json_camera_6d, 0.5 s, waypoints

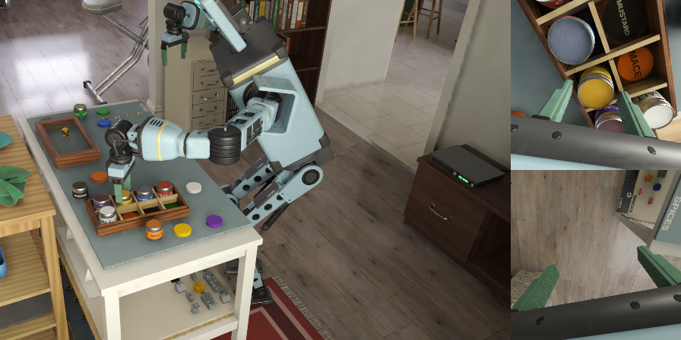R -357 -488 2380, -9 84 54, -58 40 -71, 110. L -413 70 1691, -9 84 54, -13 53 -84, 62. Base. Camera 1072, 9 -84 -53
{"right": {"position": [-0.357, -0.488, 2.380], "rotation": [0.810, 0.377, -0.449, -0.580, 0.397, -0.712], "gripper": 0.110}, "left": {"position": [-0.413, 0.070, 1.691], "rotation": [0.988, 0.143, -0.059, -0.127, 0.526, -0.841], "gripper": 0.062}, "base": [0.000, 0.000, 0.000]}

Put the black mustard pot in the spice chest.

{"right": {"position": [-0.357, -0.488, 2.380], "rotation": [0.810, 0.377, -0.449, -0.579, 0.397, -0.712], "gripper": 0.110}, "left": {"position": [-0.409, 0.033, 1.668], "rotation": [0.988, 0.144, -0.059, -0.127, 0.526, -0.841], "gripper": 0.062}, "base": [0.000, 0.000, 0.000]}
